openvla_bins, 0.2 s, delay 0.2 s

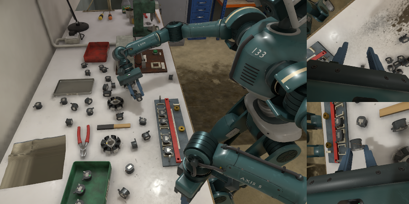R -71 -32 1056, 39 90 19, -92 39 6, 29. L 105 257 619, 1 74 67, -65 51 -56, 49. Base. Camera 1568, -1 -74 -67

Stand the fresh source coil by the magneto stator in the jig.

136 126 125 141 179 141 0 128 128 128 128 128 128 114 128 128 128
